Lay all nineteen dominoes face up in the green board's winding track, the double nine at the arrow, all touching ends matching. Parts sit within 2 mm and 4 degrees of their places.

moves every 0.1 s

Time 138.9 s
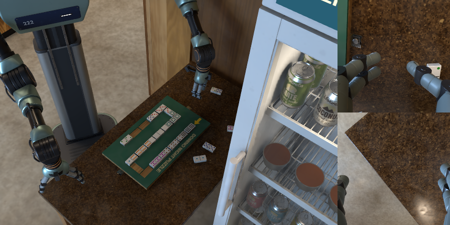C551 R402822426500600500595500533126t500425646i512574647m488574647e364757496 L538834552499600500549501587037t500527645i512474647m488474647e506730609

L539499526500494499500
L536500525500494499500
L531501521500495500500
L524502516500496500500
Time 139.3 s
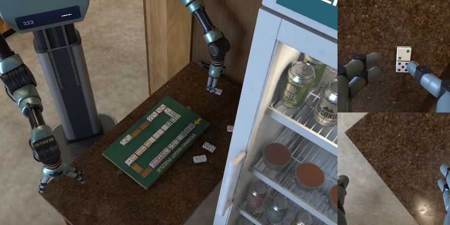C551 R402822426500600500595500533126t500425646i512574647m488574647e364757496 L554835561499600499541501591037t500527645i512474647m488474647e507729607

L515502512
L507501507501499499500
hold
hold
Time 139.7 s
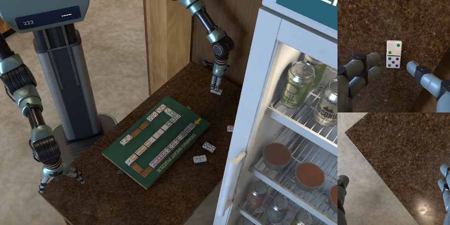C551 R402822426500600500595500533126t500425646i512574647m488574647e364757496 L557836563500600500540500592037t500527645i512474647m488474647e507731606

hold
hold
L499507501m500501500
L499516501t500496499i500503499m500504499
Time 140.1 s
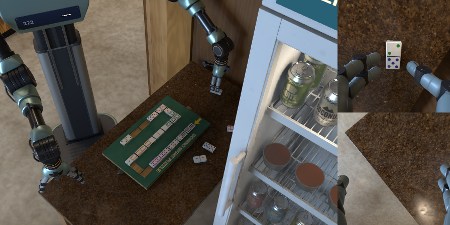C551 R402822426500600500595500533126t500425646i512574647m488574647e364757496 L557838564500600500540500592037t500527645i512474647m488474647e506733606

L498519500t500498500i500503500m500502500
L498516500t500497499i500503499m500503499
L498509501t500498500i500502500m500503500
L498504501t500496500i500504500m500505500
